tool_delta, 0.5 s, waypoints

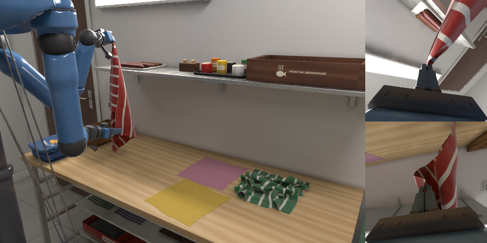R -352 518 1490, 61 22 76, -78 1 62, 6. L -355 52 1538, 23 7 97, -92 34 19, 2. Base. Camera 724, -1 30 95, 100 2 0

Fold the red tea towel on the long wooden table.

R478445508492506479494 L493518508504506505498 B500500500
